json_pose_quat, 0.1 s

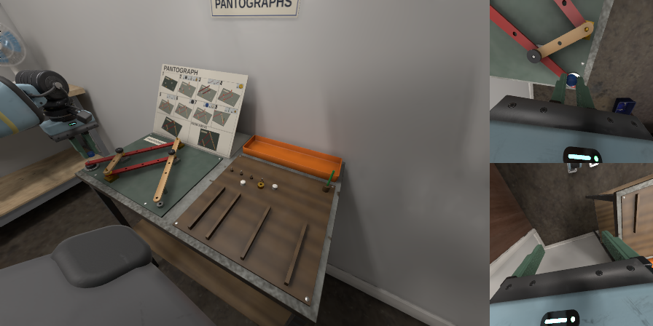R 384 -198 228, 0 0 -100, 0 100 0, 110. L 317 735 73, 0 -2 -100, -100 -5 0, 19. Base. Head 34 39. Camera 210 48 414, 64 44 -63, 56 -83 0
{"right": {"position": [0.384, -0.198, 0.228], "rotation": [0.000, 0.000, 1.000, 0.000], "gripper": 0.110}, "left": {"position": [0.317, 0.735, 0.073], "rotation": [0.006, 0.724, -0.689, 0.006], "gripper": 0.019}, "base": [0.000, 0.000, 0.000], "head": [0.600, 0.681]}

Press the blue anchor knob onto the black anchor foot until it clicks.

{"left": {"position": [0.307, 0.766, 0.072], "rotation": [0.000, 0.739, -0.674, 0.003], "gripper": 0.000}}
